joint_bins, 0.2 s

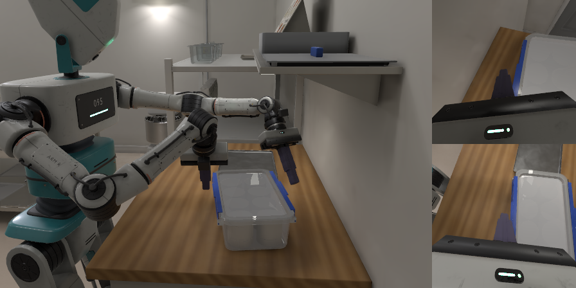R joints 62 17 -49 87 81 -95 136, 472 19 131, -11 50 -86, 97 22 1, 0. L joints 80 18 -66 40 -90 64 -38, 731 105 133, 37 -50 -78, -80 -60 0, 0. Torso joints 385. Base. Camera 732 -943 559, -22 93 -29, 97 23 -1

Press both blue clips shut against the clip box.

135 138 138 125 134 122 132 80 127 156 130 166 129 135 143 80 128 128 128 128
